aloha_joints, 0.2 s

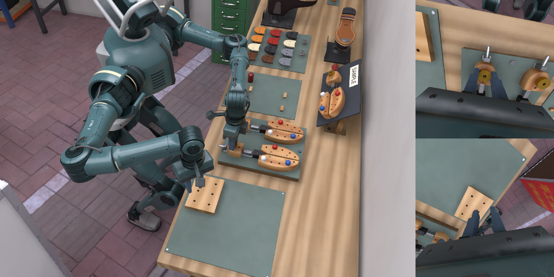R joints 120 78 -109 108 -80 99 -108, 392 -396 131, 0 0 -100, -67 -74 0, 26. L joints 91 -10 -89 67 91 -92 -104, 439 -131 59, 0 0 -100, 2 100 0, 27. Torso joints 261. Base. Camera 651 -991 1058, -23 63 -74, 94 33 -1
[1.589, -0.171, -1.546, 1.171, 1.581, -1.598, -1.821, 0.24, 2.102, 1.355, -1.894, 1.885, -1.404, 1.723, -1.884, 0.23, 0.261, 0.000, 0.000, 0.000]

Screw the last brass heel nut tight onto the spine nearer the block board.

[1.585, -0.170, -1.545, 1.165, 1.575, -1.599, -1.916, 0.15, 2.101, 1.354, -1.894, 1.885, -1.404, 1.722, -1.884, 0.23, 0.261, 0.000, 0.000, 0.000]
